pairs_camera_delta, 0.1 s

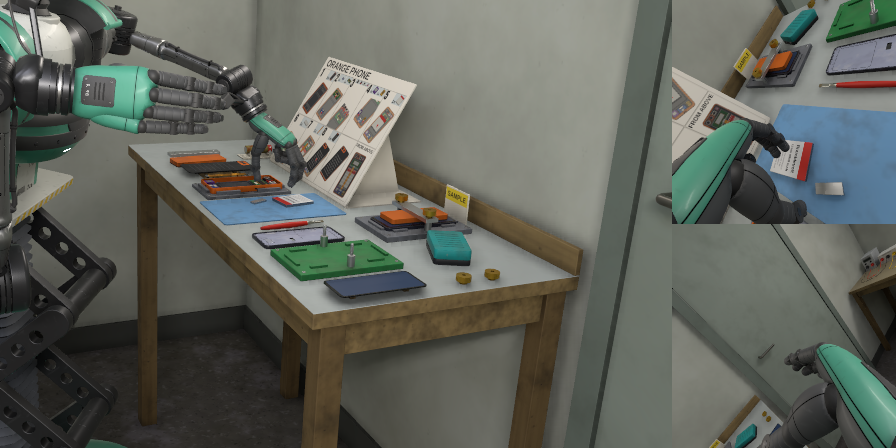R -192 -166 1079, 58 -2 81, 81 15 -57, 96, tips 15 -12 123, 21 106 124, 4 106 125, -13 107 122, -28 104 102. L -130 -99 1841, -7 95 32, -97 -14 21, 61, tips 15 -9 124, 23 -85 125, 6 -85 125, -10 -40 66, -21 -39 60. Camera 1354, 7 -95 -31

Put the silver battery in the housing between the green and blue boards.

R: position x=+0 y=+0 z=+0 rotation rx=+0.0 ry=-0.1 rz=+0.0 | L: position x=+9 y=+1 z=-1 rotation rx=+1.1 ry=-9.4 rz=-3.2 grip=+1 thumb thumb_x=+0 thumb_y=+0 thumb_z=+0 index index_x=+0 index_y=+0 index_z=+0 middle middle_x=+0 middle_y=+0 middle_z=+0 ring ring_x=+0 ring_y=+0 ring_z=+0 little little_x=+0 little_y=+0 little_z=+1
